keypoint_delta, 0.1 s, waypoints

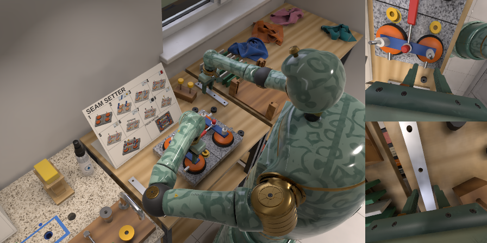R 155 1103 1148, 0 100 0, -73 0 -68, 40. L 47 981 639, 0 100 1, 73 1 -68, 40. Base. Camera 1123, 2 77 64, 100 -2 0

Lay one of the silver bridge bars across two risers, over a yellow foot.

R500504500499501501499501501 L482512482504499511498500487 B500500499
